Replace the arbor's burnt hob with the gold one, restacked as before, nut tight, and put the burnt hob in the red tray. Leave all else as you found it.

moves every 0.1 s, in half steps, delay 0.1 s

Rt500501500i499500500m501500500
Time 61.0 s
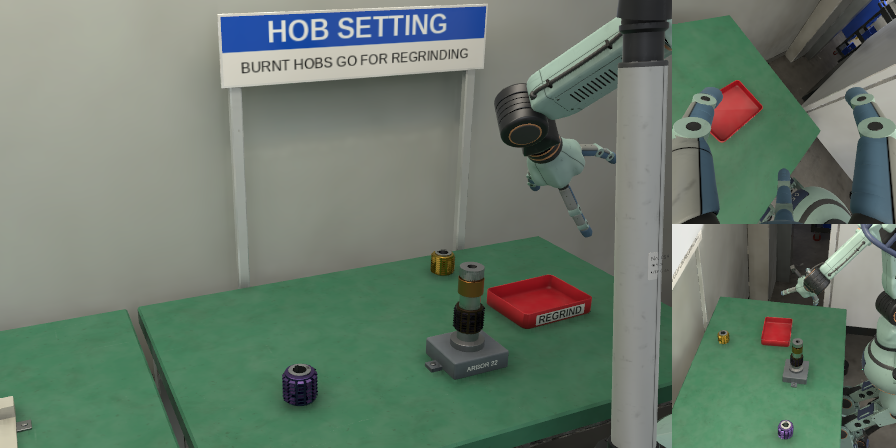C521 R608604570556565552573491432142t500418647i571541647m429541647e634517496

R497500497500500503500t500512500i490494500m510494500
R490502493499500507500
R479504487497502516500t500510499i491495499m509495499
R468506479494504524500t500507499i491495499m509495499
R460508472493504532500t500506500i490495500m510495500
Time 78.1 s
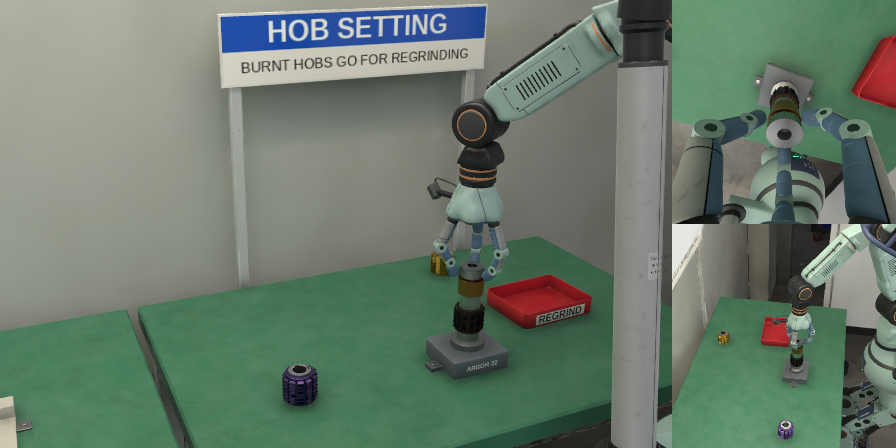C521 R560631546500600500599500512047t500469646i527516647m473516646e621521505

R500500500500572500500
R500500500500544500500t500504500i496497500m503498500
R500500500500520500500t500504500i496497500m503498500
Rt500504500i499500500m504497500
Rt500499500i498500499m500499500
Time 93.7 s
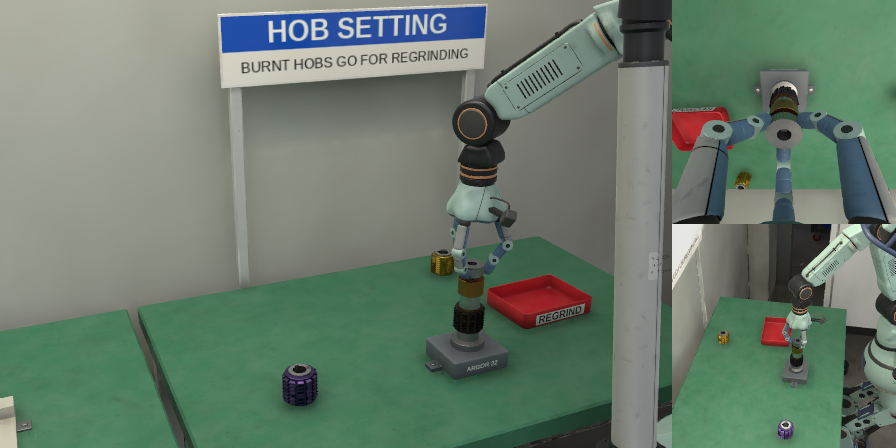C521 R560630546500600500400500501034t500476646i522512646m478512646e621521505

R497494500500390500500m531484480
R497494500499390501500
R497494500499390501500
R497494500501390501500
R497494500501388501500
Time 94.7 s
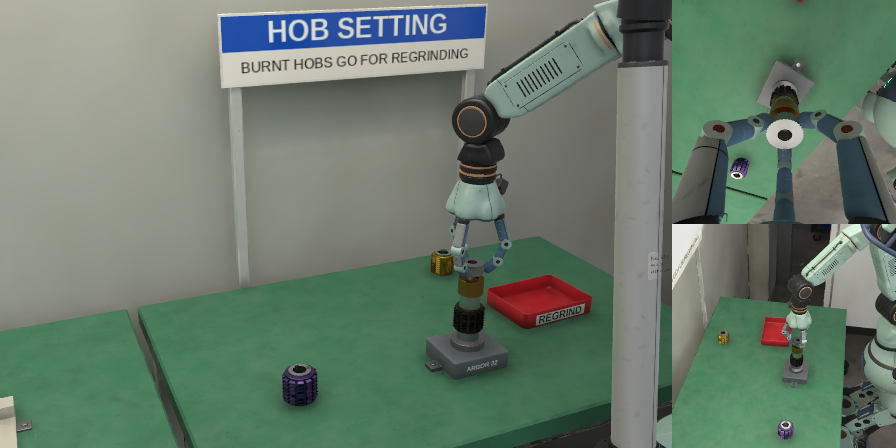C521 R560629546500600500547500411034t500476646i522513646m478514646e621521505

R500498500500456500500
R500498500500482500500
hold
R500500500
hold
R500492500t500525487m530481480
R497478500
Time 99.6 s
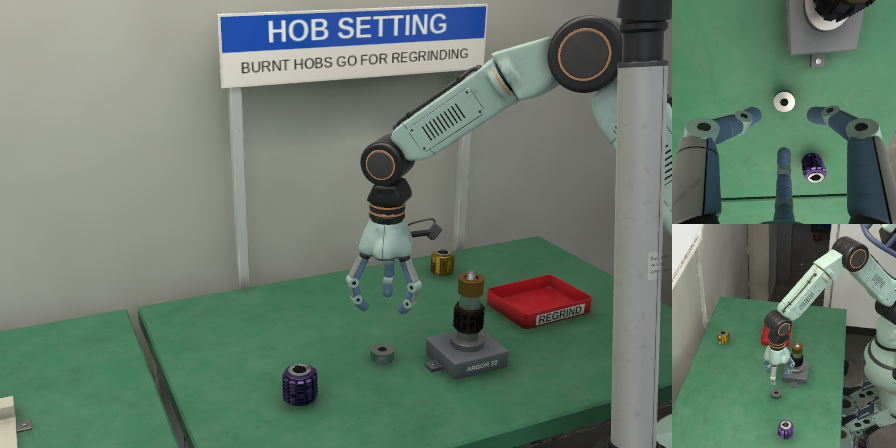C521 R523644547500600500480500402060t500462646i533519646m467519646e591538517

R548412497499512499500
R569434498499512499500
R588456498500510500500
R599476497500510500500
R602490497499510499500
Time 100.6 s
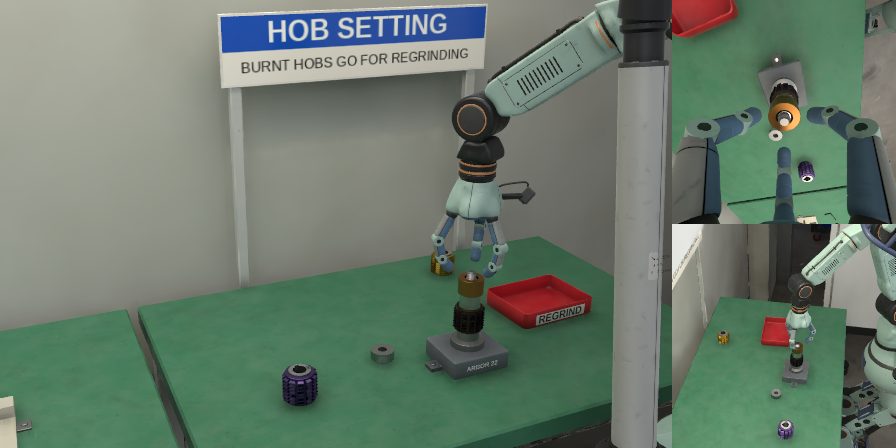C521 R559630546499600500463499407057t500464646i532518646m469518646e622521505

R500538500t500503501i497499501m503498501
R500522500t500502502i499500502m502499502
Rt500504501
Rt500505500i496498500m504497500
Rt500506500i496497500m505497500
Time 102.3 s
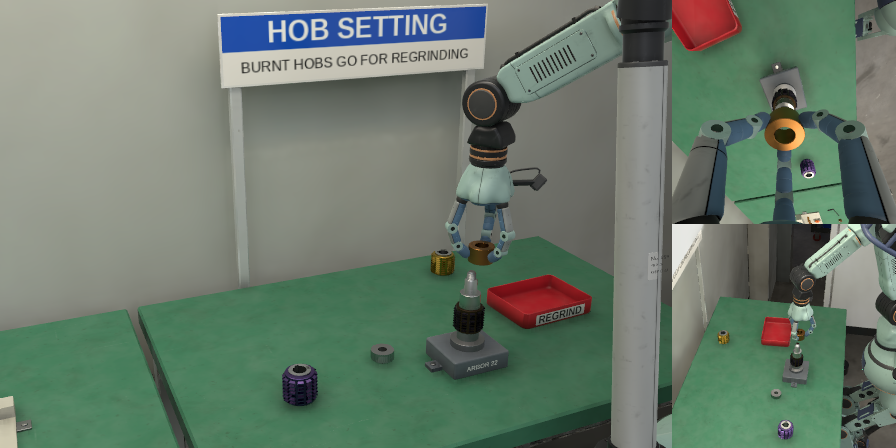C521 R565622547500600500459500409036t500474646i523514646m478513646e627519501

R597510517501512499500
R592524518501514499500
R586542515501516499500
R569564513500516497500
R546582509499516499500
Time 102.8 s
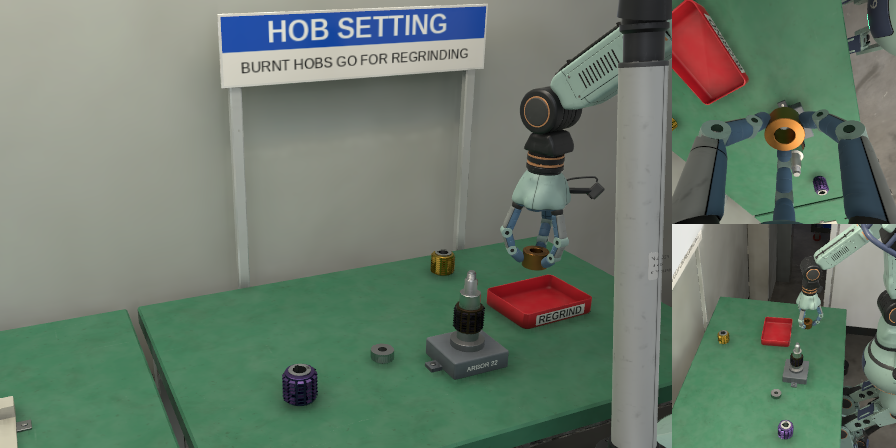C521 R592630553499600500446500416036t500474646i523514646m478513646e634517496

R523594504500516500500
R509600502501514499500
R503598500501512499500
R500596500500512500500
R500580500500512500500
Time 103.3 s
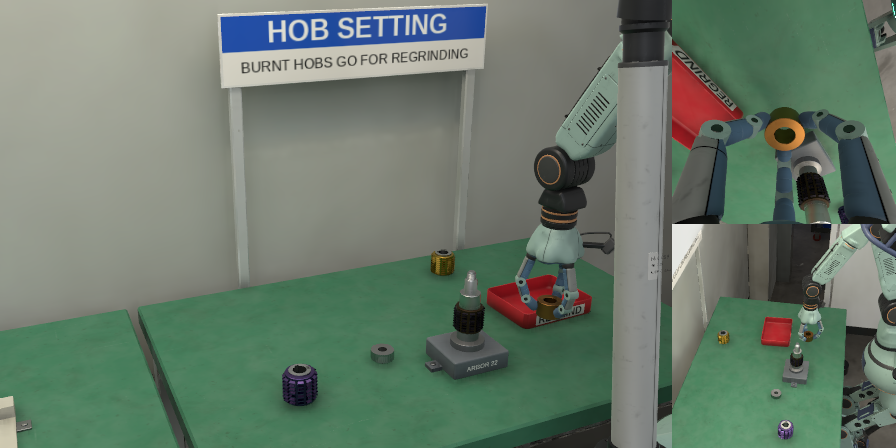C521 R596654554500600500437500423036t500474646i523514646m478513646e626522510

R499560499501508499500
R500540497
R500526500501502501500t500522490i473484485m527484484
R500516500t500511496i486492494m514492494
R500506500500500500500t500499500i500500501m500500501
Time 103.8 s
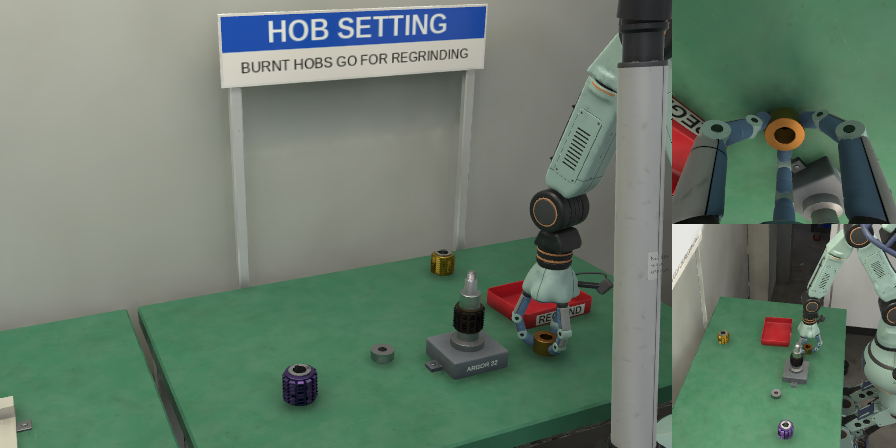C521 R596670554500600500432500427036t500474646i523514646m478513646e618529523

Rt500498500i502501500m498501500
R500502500t500496500i504502500m497502500
Rt500492499i508504499m492505499
Rt500491500i508504500m491505500
Rt500494500i504502500m494503500
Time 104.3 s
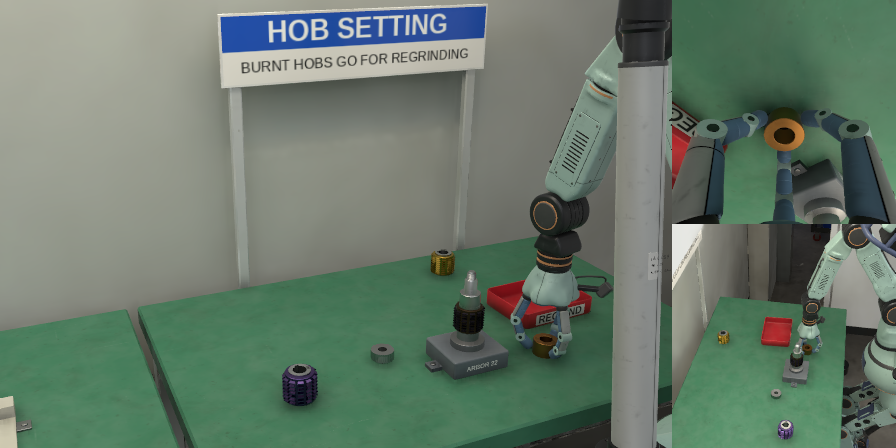C521 R596671554500600500432500427046t500469646i527516646m474515647e618529523

Rt500498500
hold
hold
R500486500500498500500
R500466500500496500500
R500438500500494500500
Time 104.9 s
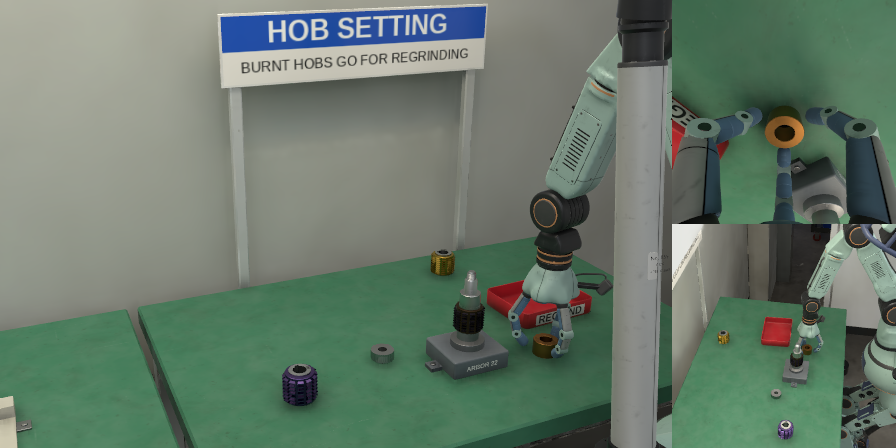C521 R596669554500600500432500426057t500463646i532518646m468518646e618529523

R500414500500492500500
R501402499500490500500
R499396499499488499500
R487392496499486499500
R471398496500484500500
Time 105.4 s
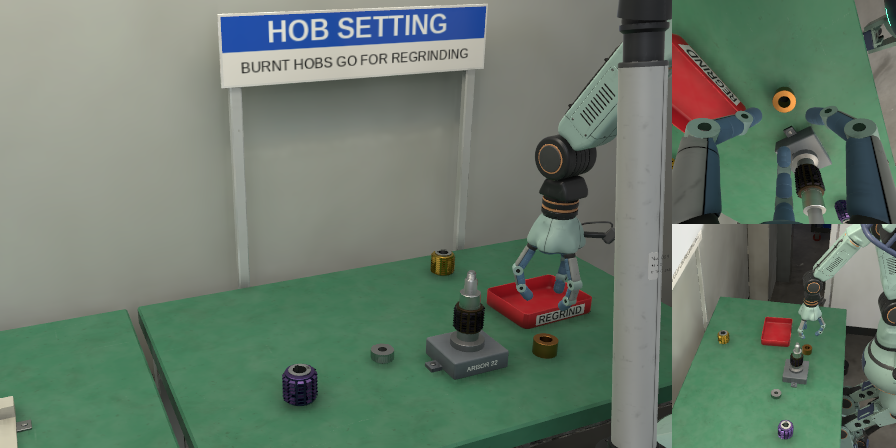C521 R596644553500600500439500420057t500463646i532518646m468518646e629520504

R446414492500484500500
R423432487497486500500t500503500i498499500m502499500
R406460483497486500500t500504500i494497499m506496499
R396480482500486500500t500502500i498499500m502499500
R400496483500488500500t500506499i491495498m509495498
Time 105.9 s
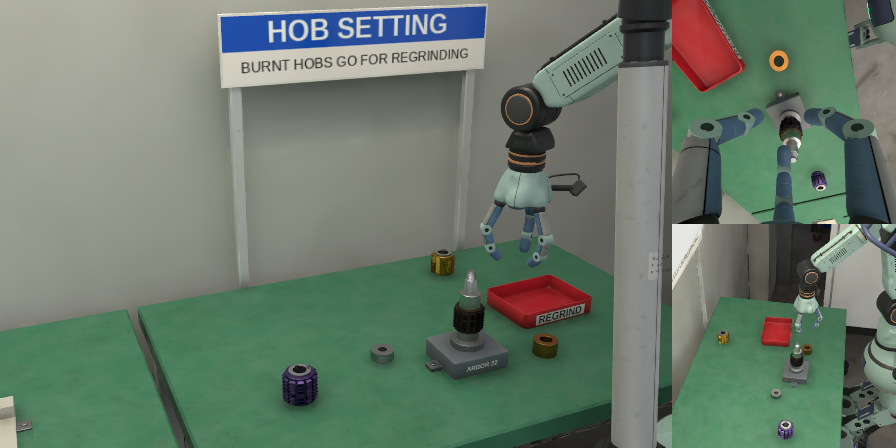C521 R574625549500600501452501412049t500466646i528516646m472516646e631518499

R413506484499490501500t500500501i501501501m499501501
R438530488499490501500i502501501
R466554493499492501500t500499501i502501501m499501501
R487568496499492501500t500501500m499500500
R496570499500492503500t500506500i496498500m505497500
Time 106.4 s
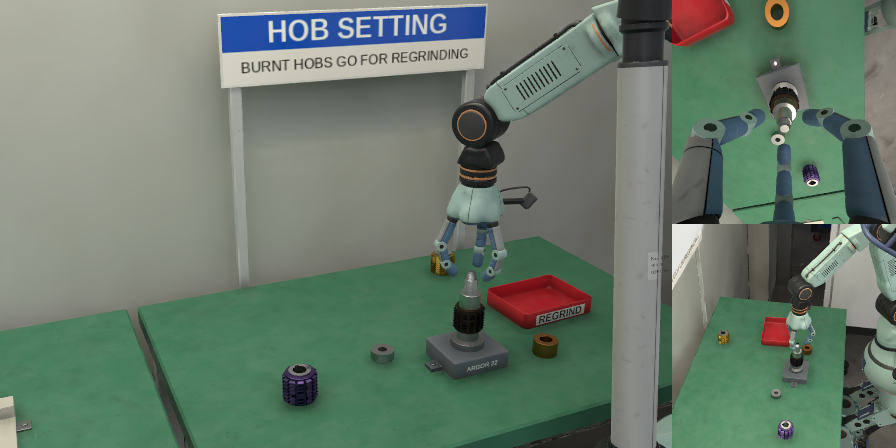C521 R560633546501600500460500409048t500467647i528516646m472516647e621521505

R500554500i496498500
R501536501t500505500i496498500
R503518500500500500500t500506500i496498500m505497500
R500506500t500506500i496498500m505497500
Rt500506500i496498500m505497500
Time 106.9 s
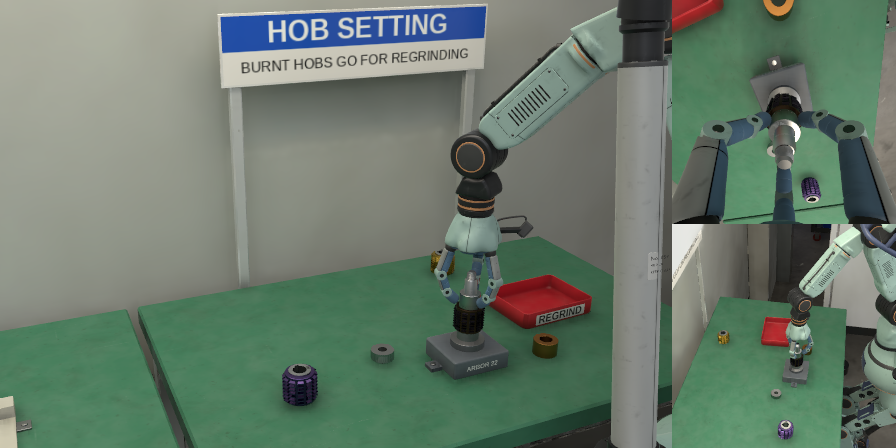C521 R560644546500600500462500407035t500475647i523513646m478513647e615524510

R500500500t500500499i501500500m505497500
Rt500505498i495497498m505497498
Rt500513494i486491493m514492492
R500498500t500516493i482489491m517490490
R500486500i483490492
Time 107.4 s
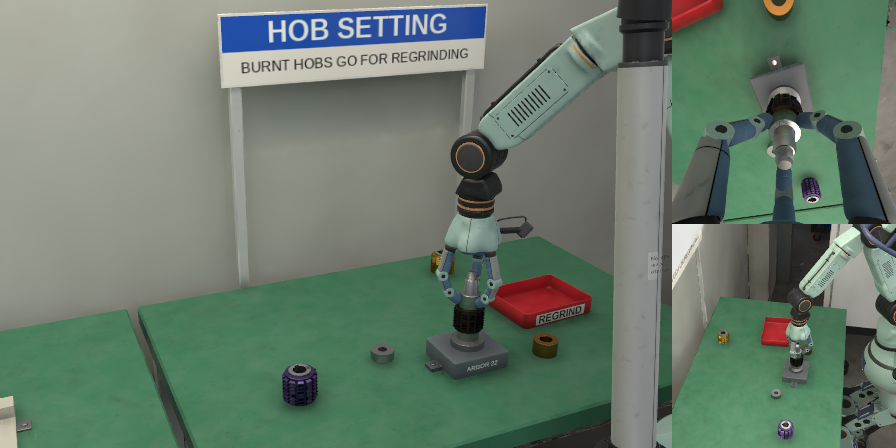C521 R559644546500600500462500407029t500477647i521512646m481511646e615524510

R501470499
R501446499
R500426500
R500424506
R501436514
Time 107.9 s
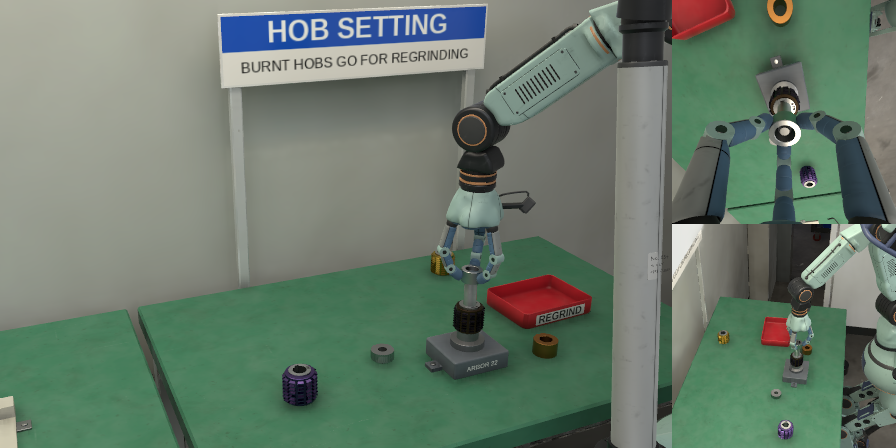C521 R560629547500600500462500407029t500478646i521512646m481511646e622521505

R501462541500504500500t500515493i483489491m518490490
R502486566500508500500t500517493i480488490m520488489
R503502589499510499500t500519492i478487488m522487487
R501510600500510500500t500520491i477486487m523486486
R503524602501512499500
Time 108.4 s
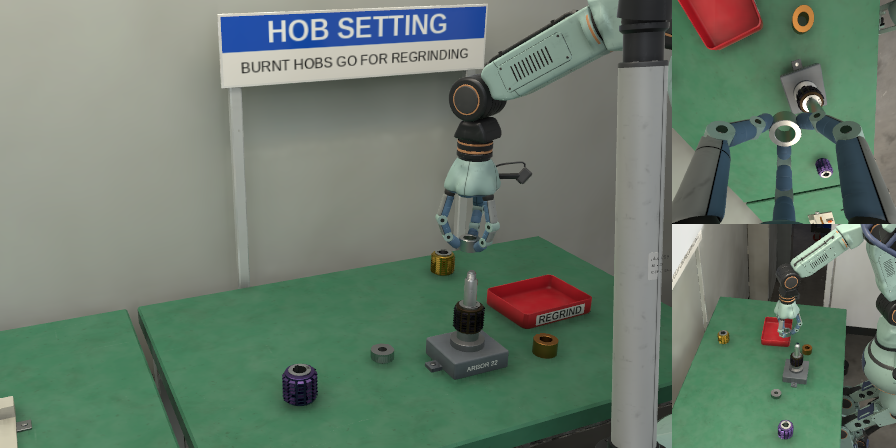C521 R560624563500600499457499410028t500478646i521512646m482511646e620523509

R504542595501512499500
R503566575501512501500
R501586552501514501500
R502600528503514500500
R500606508503512500500
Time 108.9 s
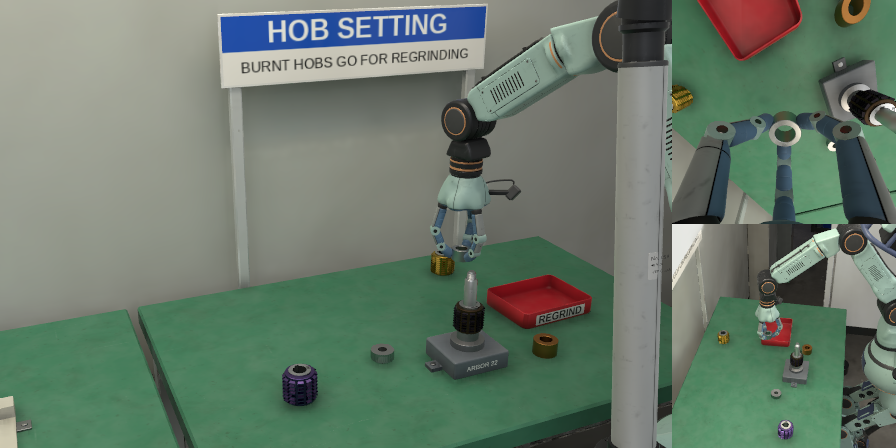C521 R561641583500600499446499416028t500478646i520512646m482511646e610533525

R500606500501512501500
R499600499501510501500
R500582497500508500500
R501562499500506500500
R500542500
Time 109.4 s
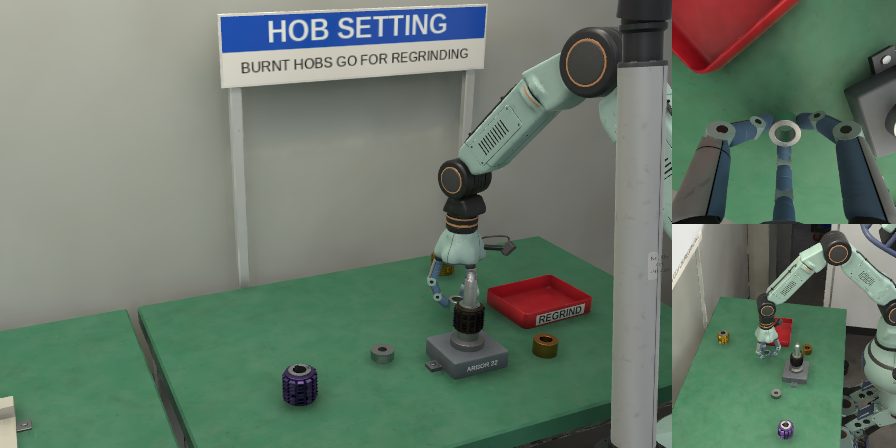C521 R561668584500600499438499421028t500478646i521512646m482511646e602545537

R500526500t500515493i482489491m518489490
R499512499t500505498i494496497m506496497
R500504500t500499500i501500500m499500500
Rt500497500i503501500m497502500
Rt500495500i504502500m496502500
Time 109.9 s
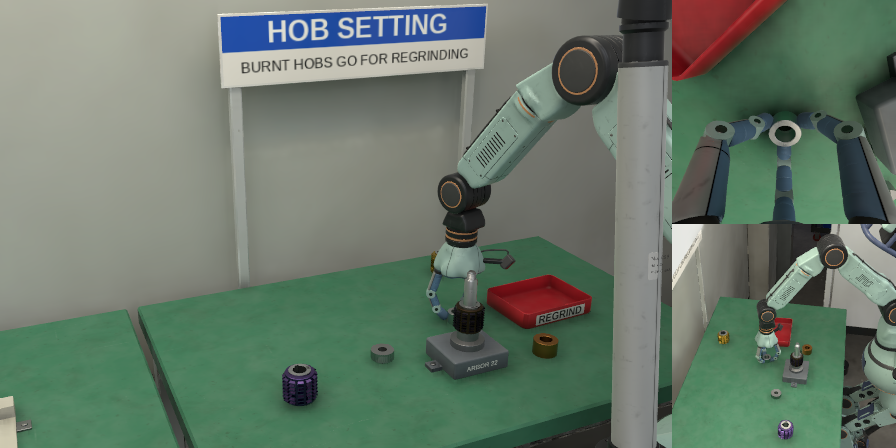C521 R561672584500600500438499421032t500477647i522513646m480512647e601547538

Rt500490500i508505500m491505500
Rt500492500i506503500m493504500
Ri503501500
Rt500499500
hold
hold
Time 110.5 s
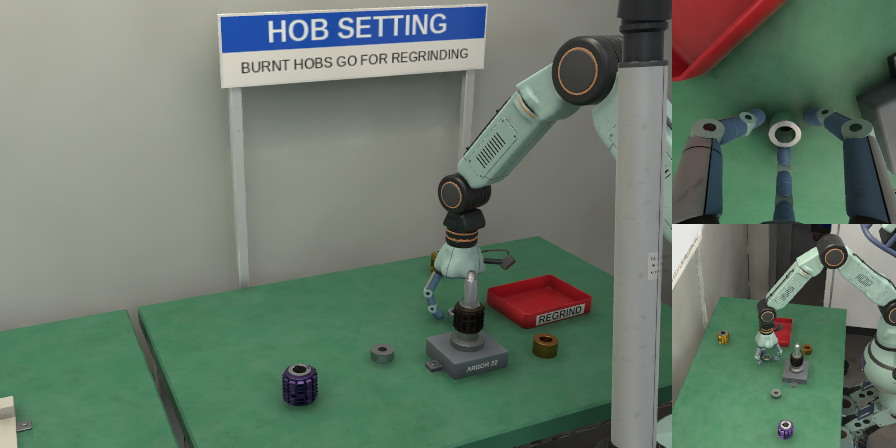C521 R561672584500600500438499421049t500467647i529516646m472516647e601547538

R500486500t500491500i508505500m492505500
R500468500500498500500
R500442500500496500500m493504500
R500420500500494500500
R500404500500492500500
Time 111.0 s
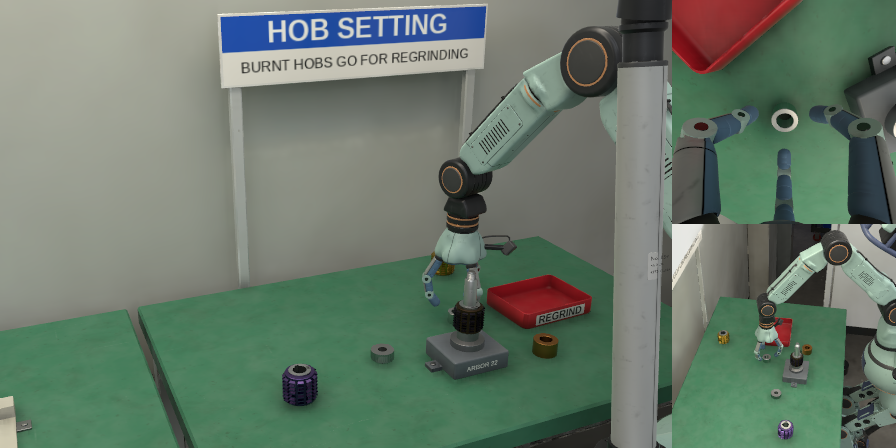C521 R561663584500600500440499420067t500458647i536521646m464521647e603543535

R500396497500492500500
R500394492500490500500
R499400480499490499500
R498408458499490499500
R498426434500488500500
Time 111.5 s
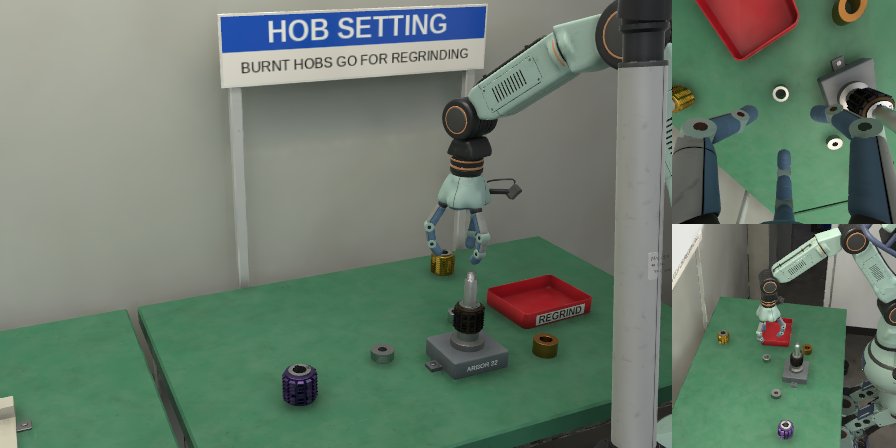C521 R560635580499600500447500415068t500458647i537521646m464521647e611532524

R497448414500488500500
R497470401499490499500
R496488400499492499500
R496500405499492499500
R497518425497492500500
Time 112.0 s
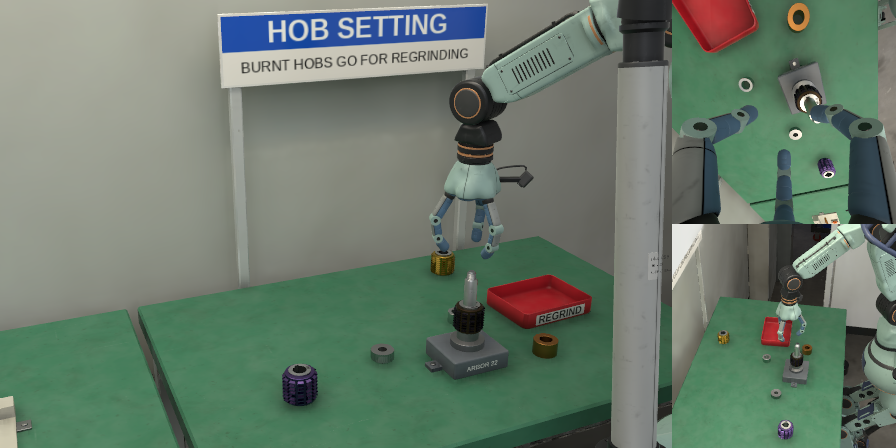C521 R560625553500600501456501410068t500458647i537521646m464521647e621521506

R497538449497494500500
R497566476500494500500t500508499i491495499m510494498
R498586493500492500500t500502500i498499500m502499500
R500586500499492501500t500511498i487492497m513492497
R501572501499494501500t500504501i497498501m503498501
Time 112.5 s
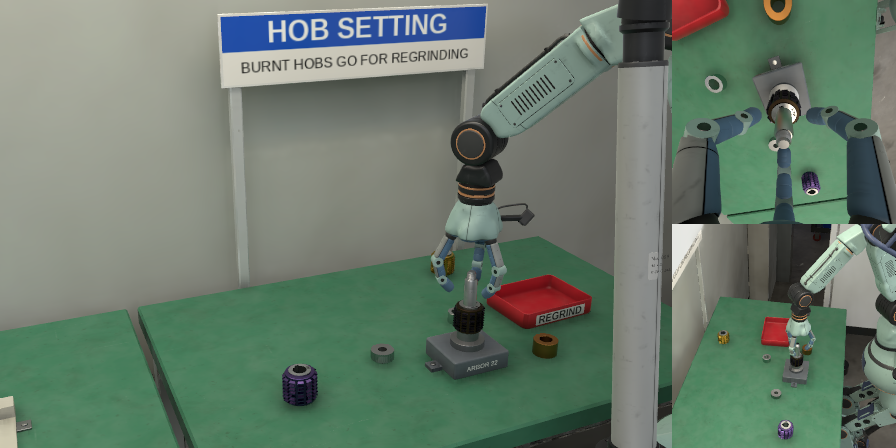C521 R559640546500600500462500408058t500462646i532519646m468518646e618523508

R503552500i497499501m503498501
R500532500t500503501i498499502m502499502
R499518501t500506498i491495498m508495498
Rt500507498i490494497m509495497
Rt500509497i487493495m512493495
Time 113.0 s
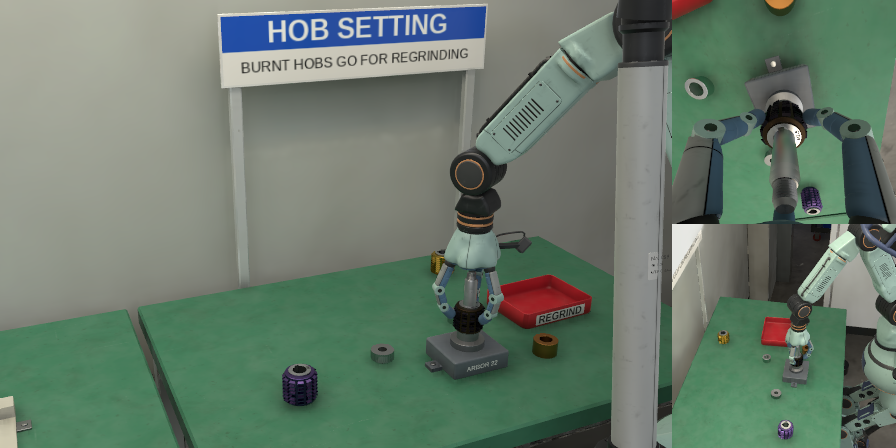C521 R560651546500600500463500407047t500468646i528516646m473516646e612526513

Rt500510497i486492495m512493495
Rt500511497i485492495m513492495
Rt500511497i484491495m514492495
R500498500t500512496i483491494m516491494
R500488500t500513496i482490493m517491493
R500472500t500514496i481489493m518490493
R500446500t500515495i480489492m519489492
R500424500t500515495i479488491m520489491
R499412501t500516494i478488490m521488490
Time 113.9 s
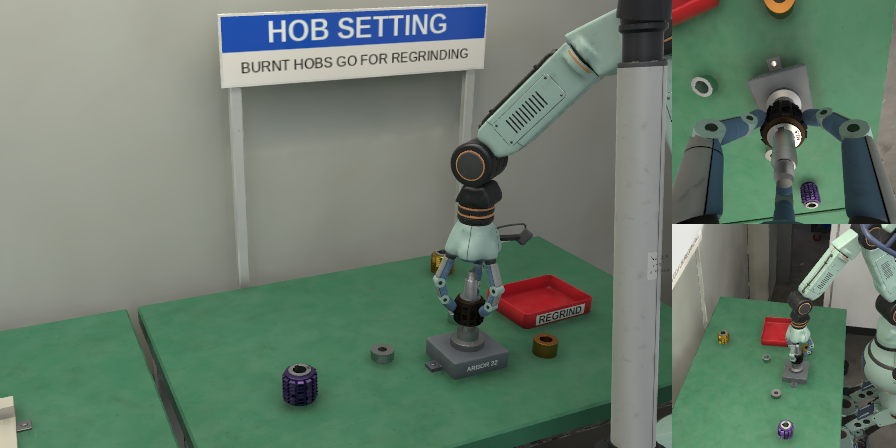C521 R560645546500600500463500407047t500469647i528516647m473516647e615524510

R499406501t500517494i477487489m522488490
R499408501t500518493i476487488m523487489
R502418504t500519493i475486488m524486488
R514440518500504500500i474486487m525486487
R530464532500506500500t500520493i473485487m527486487
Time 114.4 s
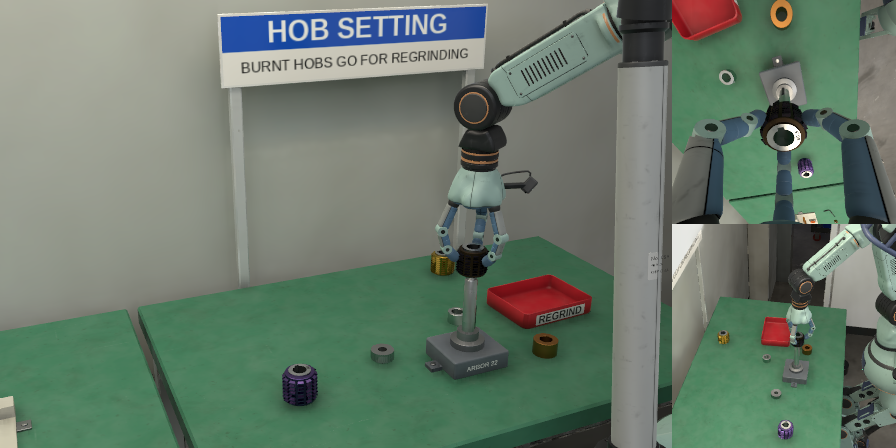C521 R560622547499600500463500407046t500469646i527516646m473515646e624520503

R547488553500510500500t500521492i472485486m528485486
R560504567500512500500t500522491i471484485m529485485
R566518573501512499500t500522491i470484484m529484484
R566528573501514499500t500523490i469483483m530483483
R565540571501516499500t500524490i468483482m531483482
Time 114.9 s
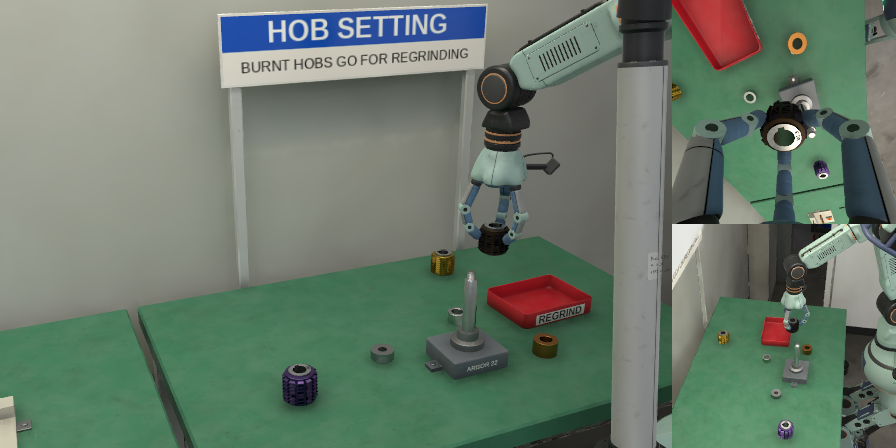C521 R573620561499600500455499411046t500469646i527516646m474516646e627520504

R560546567501518499500i468482481m532482481
R560554567501518499500t500525489i467481481m533482481
R557558565501516499500t500526489i466481480m534481480
R557560565501514499500t500527488i465481479m535481479
R556558563501514499500i464480478m536480478
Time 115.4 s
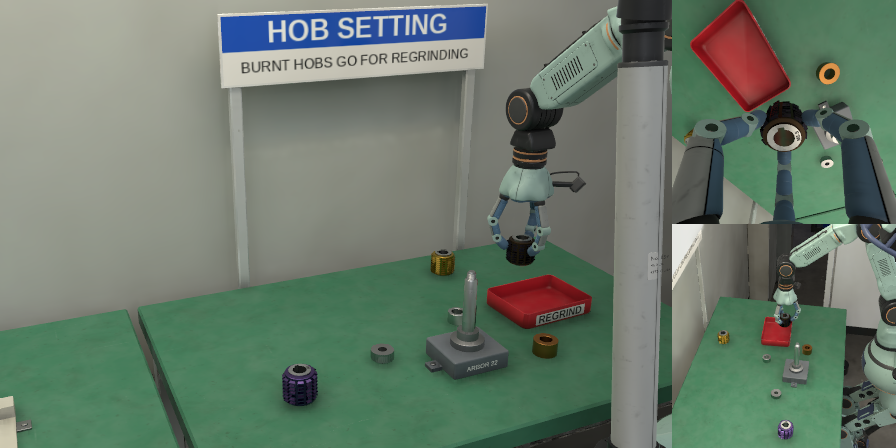C521 R591636582500600499440499420045t500469646i527516646m474516646e624526519

R553554558500514500500t500528487i463480477m537480477
R545546551501512501500t500529486i463479476m537479476
R535534539503510500500t500530486i462479475m538479475
R521520524501506499500t500530485i461479474m539479474
R510506509t500531485i460478473m540478473
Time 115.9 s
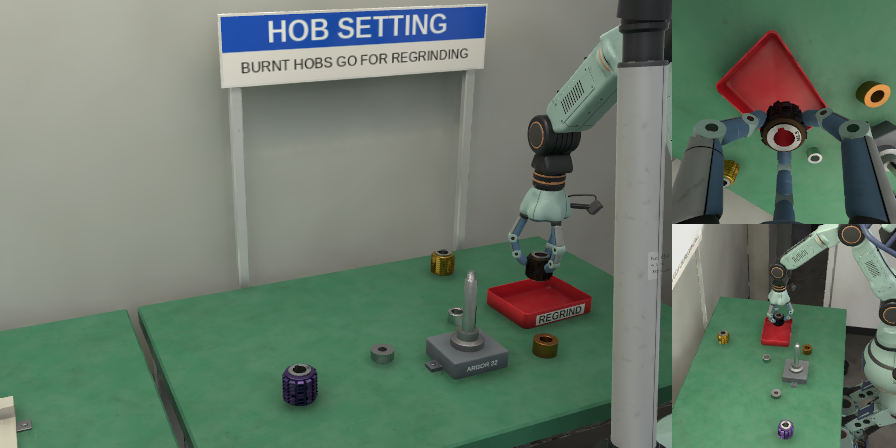C521 R603649596499600499432499427045t500470646i527516646m474516646e624533531

hold
R499496499t500532484i459477471m541477471
Rt500533483i458477470m542477470
Ri457477469m542476469
Rt500534482i457476468m543476468
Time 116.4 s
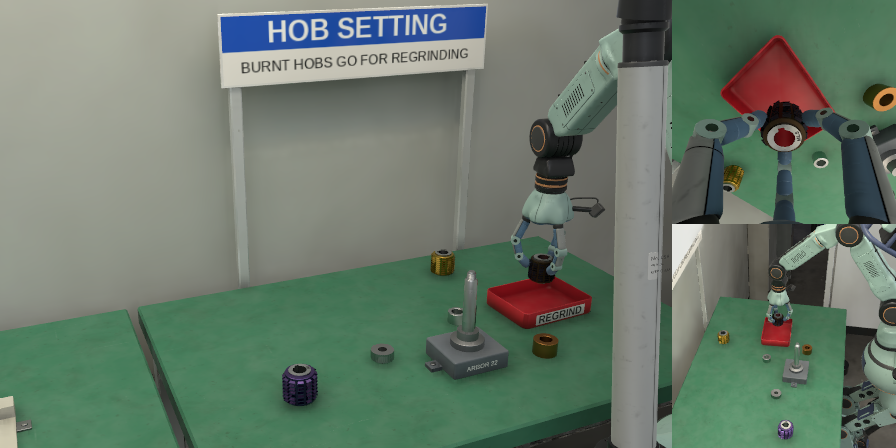C521 R604650597500600500432500427045t500470646i527516646m474516646e624533532

R500500500i456476467m543475467
R496510502
R496528502
R496546502
R499550501
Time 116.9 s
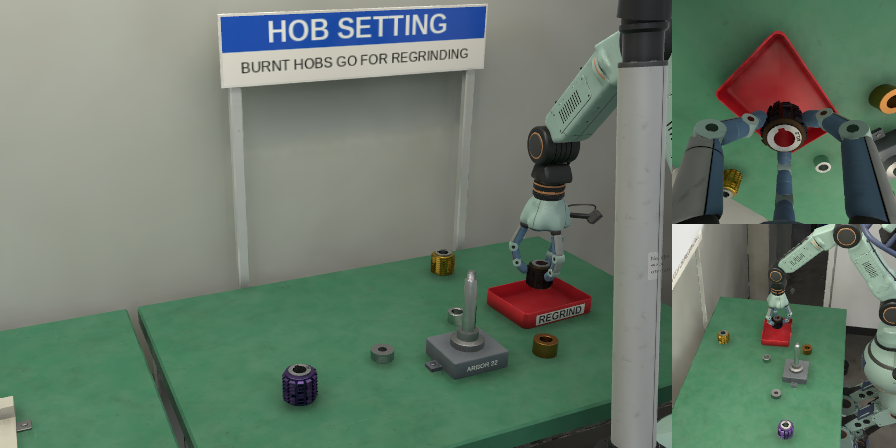C521 R603657597500600499432500427045t500470646i526516646m474516646e623536535

R500542500
R501532499
R500522497
R500514500t500518493i475486488m526486488
R500506500t500501500i499500500m501500500
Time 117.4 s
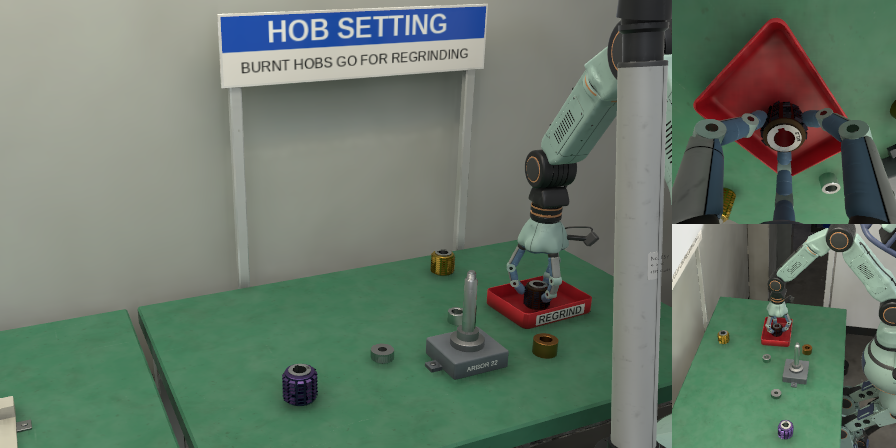C521 R603665597500600500432500427045t500470646i526516646m474516646e621539539

R500502500500498500500t500498500i501501500m498501500
Rt500496500i503502500m497502500
Rt500492500i507504500m493504500
Rt500491500i508504500m492504500
Rt500495500i505502500m495502500
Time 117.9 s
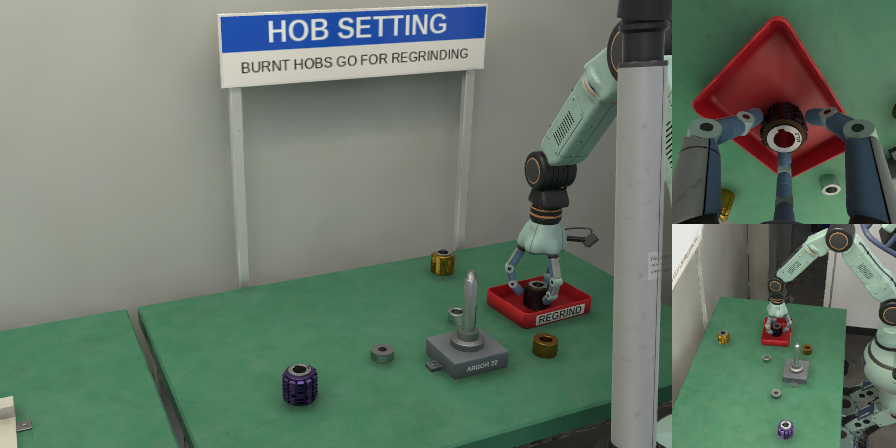C521 R603666597500600500432500426058t500463646i532519647m468519647e621540540

hold
hold
hold
R500488500t500499500i501500500
R500470500503500500500
R499450501
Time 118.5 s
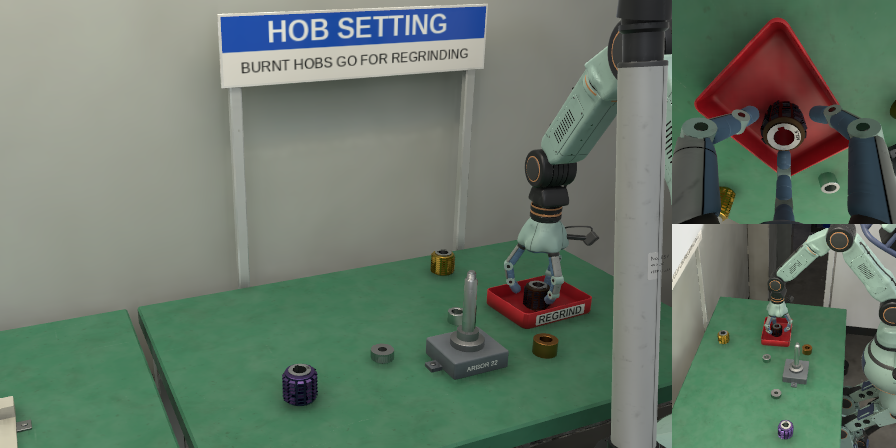C521 R603664597500600500432500426065t500459646i535521647m465520647e621539539

R493438505503500503500
R485448514506498503500
R477468523507496504500t500498500i501501500m498501500
R461486540512496505500
R445496558516494506500i501501500
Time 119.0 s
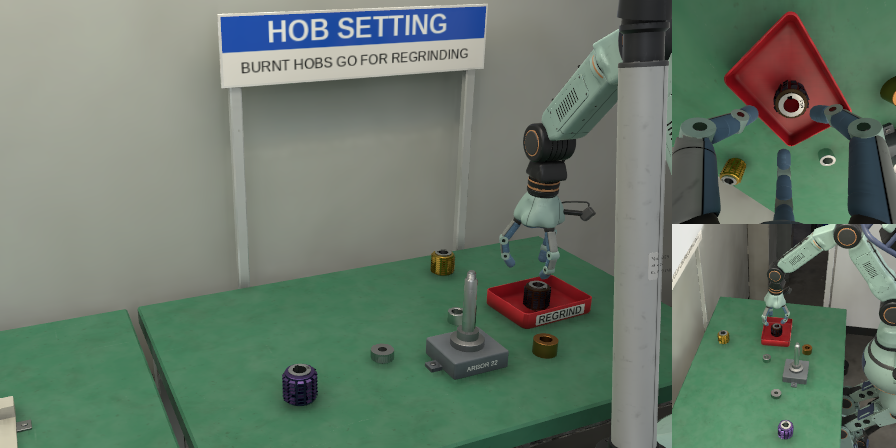C521 R599652601497600506434502425067t500458646i536521646m464521647e622534533

R433500566519492509500
R427502572522492509500
R426502576523494510500
R425502575523494510500
R427502572522494509500
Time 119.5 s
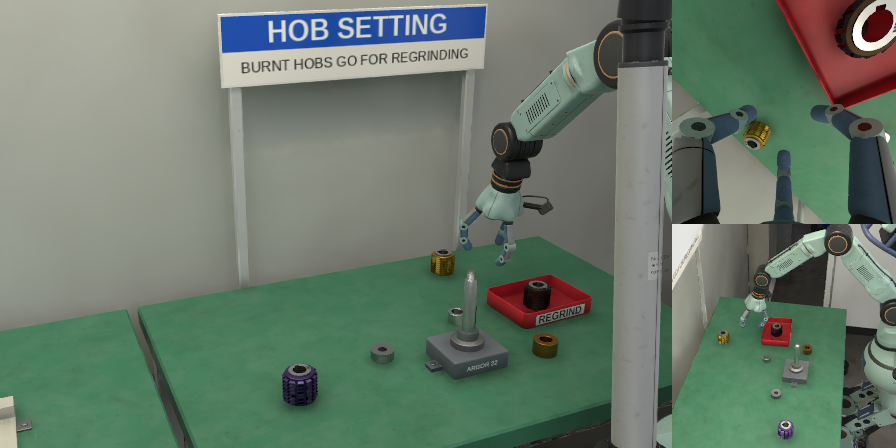C521 R580652621489597523438511422069t500457646i537521646m463521647e616541539

R434504567520494507500
R448502552519494506500
R465502536514496505500
R480506522510496504500
R489510512509498502500
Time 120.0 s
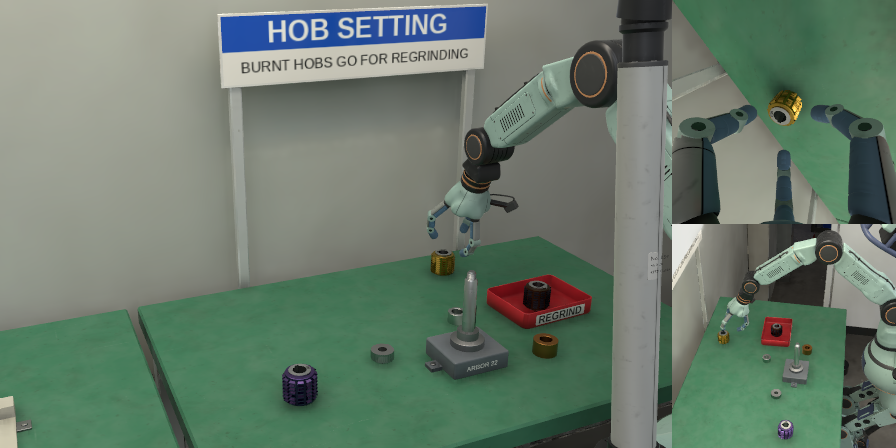C521 R565652635482591537441520422069t500457646i537521646m463521647e610549545

R495508503506500503500
R497504500
hold
hold
R497508506i499499500m501500500
R493518510t500504500i494497499m506497499
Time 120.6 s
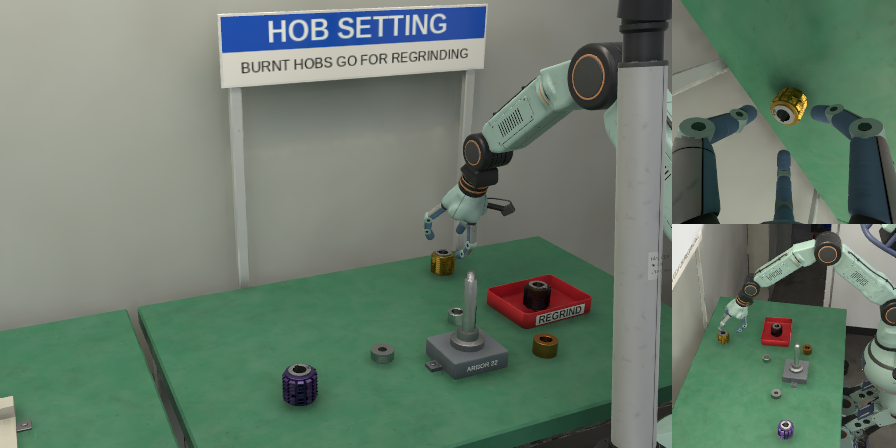C521 R564654636481590540441522422069t500457646i537521646m463521647e609550546

R488528516500498500500t500500501i499500500m501500500
R487536521t500506500i493496499m507496499
R491542516t500501500i501500500m499500500
R495540509t500505500i497498501m504498501
R497532503t500505500i497498501m503498501
